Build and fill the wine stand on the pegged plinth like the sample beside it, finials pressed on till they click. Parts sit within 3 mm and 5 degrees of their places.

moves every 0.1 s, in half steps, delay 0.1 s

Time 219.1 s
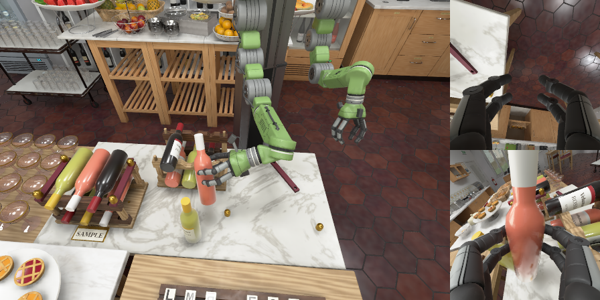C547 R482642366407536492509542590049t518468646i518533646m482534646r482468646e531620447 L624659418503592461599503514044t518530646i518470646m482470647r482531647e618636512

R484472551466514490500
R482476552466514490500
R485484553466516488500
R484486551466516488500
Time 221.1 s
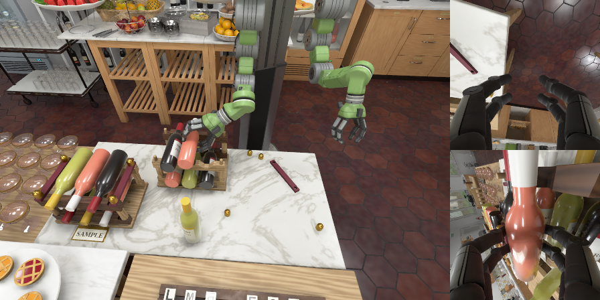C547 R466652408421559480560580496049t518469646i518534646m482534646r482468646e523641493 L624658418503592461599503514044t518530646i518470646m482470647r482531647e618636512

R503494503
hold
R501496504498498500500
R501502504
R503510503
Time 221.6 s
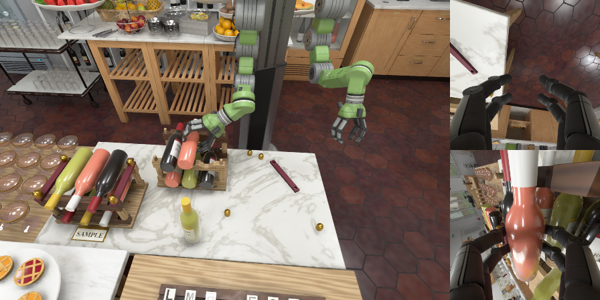C547 R466652408421558480560580496049t518469646i518534646m482534646r482468646e523641494 L624658418503592461599503514044t518530646i518470646m482470647r482531647e618636512

R503516503498498500500
R502516501
R501514504
R501508504
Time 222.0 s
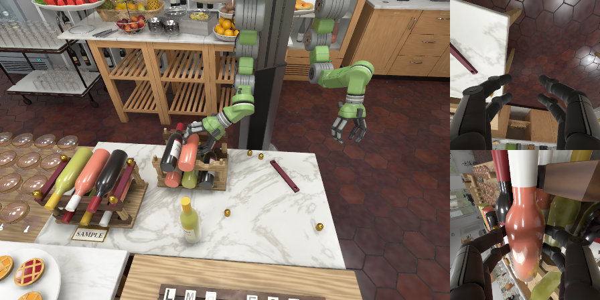C547 R466656408421558479560580496049t518469646i518534646m482534646r482468646e523642495 L624658418503592461599503514044t518530646i518470646m482470647r482531647e618636512

R503504503
R503502503
R503502503
hold
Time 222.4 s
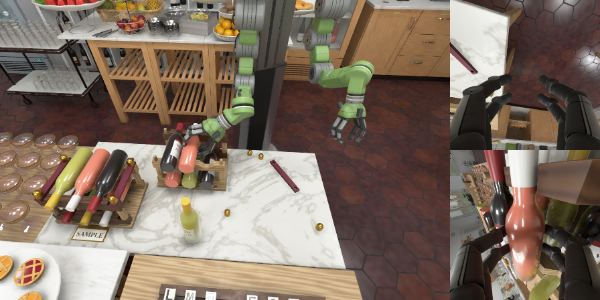C547 R466658408421558479560580496049t518469646i518534646m482534646r482468646e523642496 L624658418503592461599503514044t518530646i518470646m482470647r482531647e618636512

hold
R500500502t500520495i500470491m500470491r500529491
R500498502t500501500i500499500m500500501r500501500
R500496502t500499500i500501500m500501500r500499500
Rt500499500i500501500m500501500r500499500
Rt500499500i500501500m500501500r500499500
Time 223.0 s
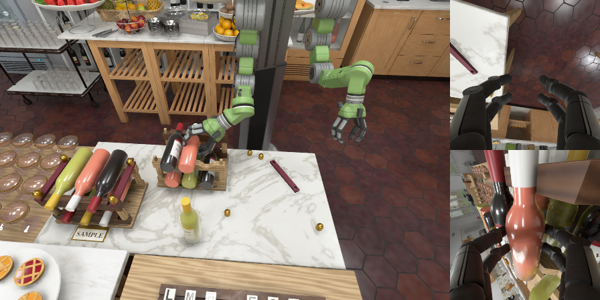C547 R466658408421558479560580496054t518466646i518536646m482537647r482466646e523642496 L624658418503592461599503514044t518530646i518470646m482470647r482531647e618636512

Rt500498500i500501500m500501500r500498500
Rt500495500i500503500m500503499r500495500
Ri500503500m500503499
Rm500502500
R500500500i500501500
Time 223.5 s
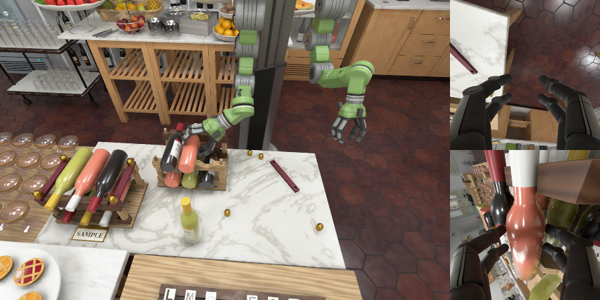C547 R466658408421558479560580496061t518462646i518539646m482539646r482462646e523642496 L624658418503592461599503514044t518530646i518470646m482470647r482531647e618636512

hold
Rm500499500
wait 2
R512488505
R527478510
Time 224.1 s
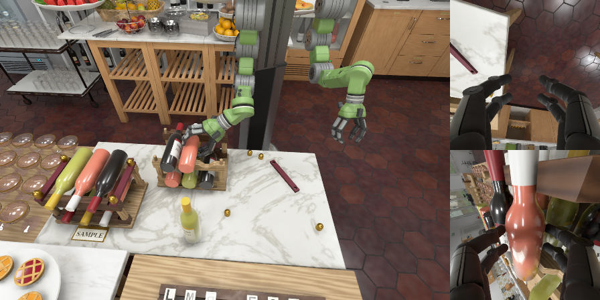C547 R466658408421558479560580496063t518461646i518540646m482540646r482461646e523642495 L624658418503592461599503514044t518530646i518470646m482470647r482531647e618636512

R542468512
R551458514502498500500t500497500i500503500m500502500r500497500
R551446514510494506500t500492500i500507500m500507500r500492500
R546434509518486514500e503474497 Le500502500
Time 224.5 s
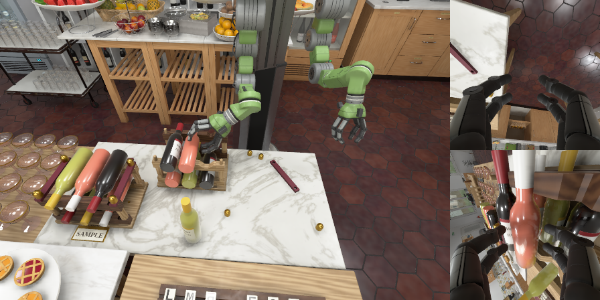C547 R473652410422558478560580497064t518461646i518540646m482540646r482460646e524641497 L624658418503592461599503514044t518530646i518470646m482470647r482531647e618636512

R529434493525482518500
R514440474528480520500
R507458453528480520500
R505476439528480520500
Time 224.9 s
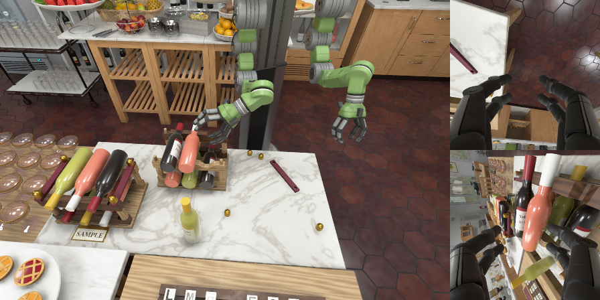C547 R480639408418552477550585516077t518453646i518546646m482546647r482453646e525636493 L624658419503592461599503514044t518530646i518470646m482470647r482531647e618636512

R504488435528478520500
R506492434528478520500
R507496438526478520500
R506498441526478520500
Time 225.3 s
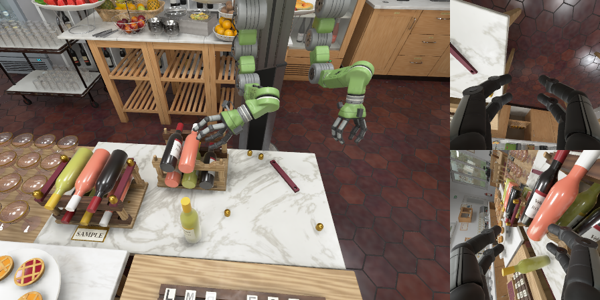C547 R481636395414545475534586539077t518453646i518546646m482546646r482453646e526634483 L624658418503592461599503514044t518530646i518470646m482470647r482531647e618636512

R504500441528478520500
R504500441527478518500
R506500441525476518500
R506500441526476520500
